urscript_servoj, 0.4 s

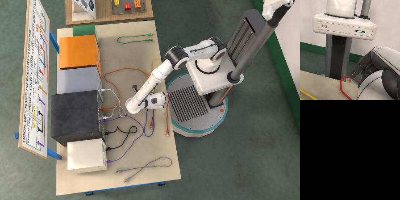R joints -14 55 87 -138 -116 75, 432 66 41, -31 -40 -86, -94 28 21, 55, tips 21 15 176, 21 119 178, 9 62 105, -14 57 94, -31 55 85. Torso joints 584. Base. Camera 763 695 1683, -15 -35 -93, -94 33 3
servoj([-0.2524, 0.9586, 1.5104, -2.4113, -2.0209, 1.3062])
rq_move(153)
set_thumb([0.021, 0.015, 0.176])
set_index([0.021, 0.119, 0.178])
set_middle([0.009, 0.062, 0.105])
set_ring([-0.014, 0.057, 0.094])
set_little([-0.031, 0.055, 0.085])
set_torso([0.584])
set_base([0.000, 0.000, 0.0000])

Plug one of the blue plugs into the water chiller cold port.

servoj([-0.2352, 1.0099, 1.4288, -2.4060, -2.0585, 1.3228])
set_thumb([0.021, 0.014, 0.176])
set_index([0.022, 0.118, 0.178])
set_little([-0.030, 0.055, 0.084])
set_base([0.000, 0.000, -0.0002])
